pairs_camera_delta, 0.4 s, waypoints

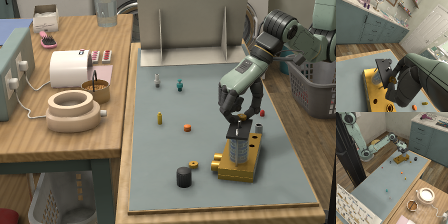R 189 21 1460, 1 90 43, -88 21 -42, 9, tips 21 36 129, 25 74 131, 8 54 90, -14 50 79. Base. Camera 808, -3 -90 -44

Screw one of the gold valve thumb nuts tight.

position x=-1 y=+1 z=-1 rotation rx=+0.1 ry=+0.1 rz=+0.0 grip=+6 thumb thumb_x=+1 thumb_y=-4 thumb_z=-1 index index_x=-1 index_y=+4 index_z=+0 middle middle_x=+0 middle_y=+0 middle_z=-1 ring ring_x=+0 ring_y=+0 ring_z=-1
